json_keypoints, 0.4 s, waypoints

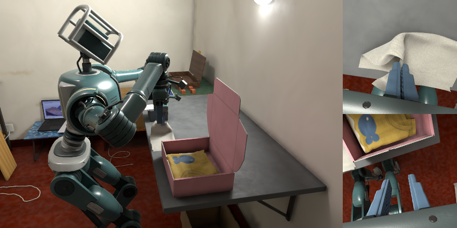R 293 -289 270, -1 0 -100, -10 -99 0, 30. L 365 65 78, 0 3 -100, -9 -100 -3, 2. Base. Camera 160 -1149 666, 19 90 -40, 98 -20 0
{"right": {"points": [294.1, -288.3, 390.5, 295.8, -264.1, 270.4, 290.8, -313.5, 270.6]}, "left": {"points": [365.4, 61.3, 197.9, 364.4, 54.2, 77.6, 366.5, 75.9, 78.3]}, "base": [0.0, 0.0, 0.000]}

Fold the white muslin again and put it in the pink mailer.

{"right": {"points": [293.4, -288.6, 389.4, 295.0, -264.3, 269.3, 290.0, -313.6, 269.5]}, "left": {"points": [363.9, 53.4, 199.9, 362.9, 47.3, 79.6, 364.7, 67.2, 80.2]}, "base": [0.0, -0.3, 0.000]}
